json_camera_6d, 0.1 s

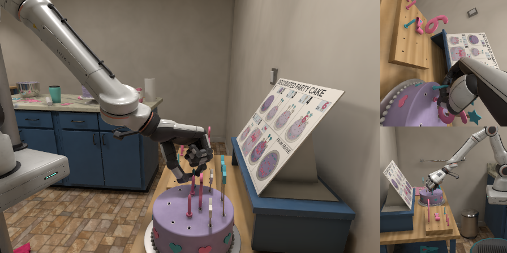R 21 146 613, 42 91 -3, 69 -30 66, 0, tips 24 51 154, 26 79 157, 9 62 100, -14 57 89, -30 56 81. Camera 1306, 2 -96 -28
{"arm": {"position": [0.021, 0.146, 0.613], "rotation": [-0.588, 0.296, 0.753, 0.690, -0.303, 0.658], "gripper": 0.000, "thumb": [0.024, 0.051, 0.154], "index": [0.026, 0.079, 0.157], "middle": [0.009, 0.062, 0.100], "ring": [-0.014, 0.057, 0.089], "little": [-0.030, 0.056, 0.081]}}

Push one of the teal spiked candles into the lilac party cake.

{"arm": {"position": [0.022, 0.146, 0.613], "rotation": [-0.587, 0.297, 0.753, 0.690, -0.303, 0.658], "gripper": 0.006, "thumb": [0.024, 0.046, 0.154], "index": [0.025, 0.086, 0.157], "middle": [0.009, 0.062, 0.101], "ring": [-0.014, 0.057, 0.090], "little": [-0.030, 0.056, 0.081]}}
